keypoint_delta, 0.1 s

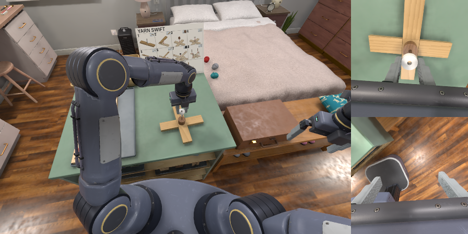R 442 440 207, 0 100 0, 93 0 -37, 110. L 30 569 439, -1 100 0, 97 0 23, 30. Base. Camera 692, 0 82 58, 100 0 0

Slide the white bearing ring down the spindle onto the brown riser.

R500500500 L503512499473500493531500507 B500500500
